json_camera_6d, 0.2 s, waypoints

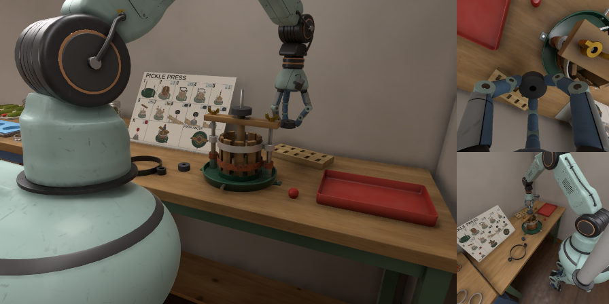R 176 -93 891, -3 95 32, -88 -17 43, 40, tips 0 -28 146, 24 14 146, -24 14 146. Base. Camera 366, 2 -95 -32
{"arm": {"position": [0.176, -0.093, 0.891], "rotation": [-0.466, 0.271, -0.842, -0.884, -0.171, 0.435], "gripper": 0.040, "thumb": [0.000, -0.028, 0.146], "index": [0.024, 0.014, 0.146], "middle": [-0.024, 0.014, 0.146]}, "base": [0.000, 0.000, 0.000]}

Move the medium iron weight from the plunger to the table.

{"arm": {"position": [0.199, -0.046, 0.913], "rotation": [-0.351, 0.298, -0.888, -0.936, -0.139, 0.324], "gripper": 0.026, "thumb": [0.000, -0.016, 0.142], "index": [0.009, 0.005, 0.140], "middle": [-0.009, 0.005, 0.140]}, "base": [0.000, 0.000, 0.000]}
